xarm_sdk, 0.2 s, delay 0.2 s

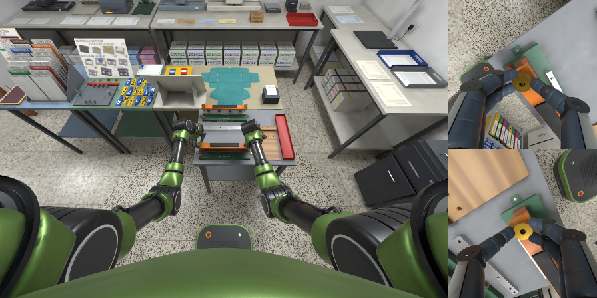R 626 -150 127, -3 0 -100, -91 41 2, 18, tips 0 -19 145, 12 17 147, -12 15 146. L 626 155 128, -2 0 -100, 78 -62 -2, 18, tips 0 19 145, 12 -14 146, -12 -16 146. Base. Camera 103 0 961, 50 0 -87, 1 -100 0
right.set_servo_cartesian([626.0, -149.8, 127.2, 178.8, -0.8, -113.9])
right.set_gripper_position(118)
right.move_thumb(0.0, -18.6, 145.2)
right.move_index(11.5, 16.9, 146.6)
right.move_middle(-11.5, 15.2, 145.8)
left.set_servo_cartesian([625.9, 154.6, 127.6, -178.9, 0.6, 51.7])
left.set_gripper_position(120)
left.move_thumb(0.0, 19.4, 144.5)
left.move_index(11.5, -14.4, 146.2)
left.move_middle(-11.5, -16.4, 146.1)
base.move(0.0, 0.0, 0.0)

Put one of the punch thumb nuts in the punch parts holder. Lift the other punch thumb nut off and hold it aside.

right.set_servo_cartesian([626.4, -149.0, 128.6, 180.0, -0.3, -96.9])
right.set_gripper_position(19)
right.move_thumb(0.0, -2.3, 138.9)
right.move_index(11.5, 4.2, 142.5)
right.move_middle(-11.5, 6.2, 142.9)
left.set_servo_cartesian([626.0, 154.2, 128.1, -180.2, 0.0, 68.8])
left.set_gripper_position(20)
left.move_thumb(0.0, 4.9, 139.2)
left.move_index(11.5, -3.6, 142.1)
left.move_middle(-11.5, -5.5, 142.6)
base.move(-0.1, 0.1, 0.0)
